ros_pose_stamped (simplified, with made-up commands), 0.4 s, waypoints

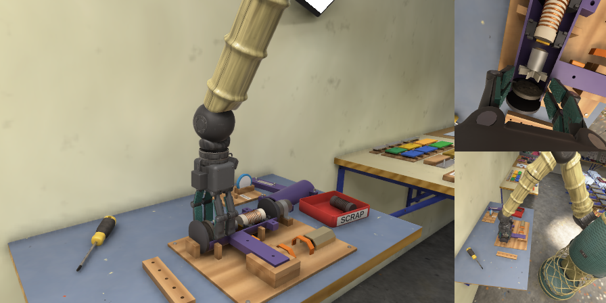R 649 -406 59, 1 0 -100, -88 47 -1, 68. Base. Camera 344 240 411, 38 -89 -25, -92 -39 1
pose: {position: {x: 0.6486, y: -0.4059, z: 0.0589}, orientation: {x: -0.516, y: 0.857, z: -0.003, w: 0.001}}
gripper: {position: 0.0683}
base: {forward: 0.0000, left: 0.0000, turn_left: 0.000}

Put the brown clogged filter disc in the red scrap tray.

pose: {position: {x: 0.6494, y: -0.4060, z: 0.0555}, orientation: {x: -0.515, y: 0.857, z: -0.004, w: 0.002}}
gripper: {position: 0.0282}
